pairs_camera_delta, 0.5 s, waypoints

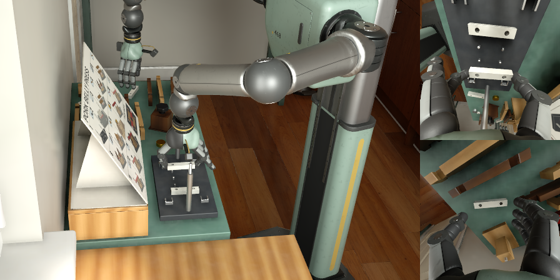R -283 -226 2165, -7 85 53, -23 50 -83, 84, tips 0 -52 145, 23 50 147, 0 50 147, -23 50 147. L -82 67 1713, -6 70 71, -99 7 -15, 74, tips 0 48 145, 23 -87 141, 0 -44 147, -23 -78 145. Base. Camera 1078, 6 -83 -55

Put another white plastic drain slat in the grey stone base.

R: position x=+0 y=+2 z=+1 rotation rx=+0.1 ry=-0.1 rz=+0.1 grip=+1 thumb thumb_x=+0 thumb_y=-1 thumb_z=+0 index index_x=+0 index_y=+0 index_z=+0 middle middle_x=+0 middle_y=+0 middle_z=+0 ring ring_x=+0 ring_y=+0 ring_z=+0 | L: position x=-1 y=+16 z=+10 rotation rx=-0.1 ry=-0.2 rz=+0.2 grip=-15 thumb thumb_x=+0 thumb_y=-14 thumb_z=-1 index index_x=+0 index_y=+0 index_z=+0 middle middle_x=+0 middle_y=+22 middle_z=-3 ring ring_x=+0 ring_y=-1 ring_z=+0 | base forward=+0 left=+0 turn_left=+0.0
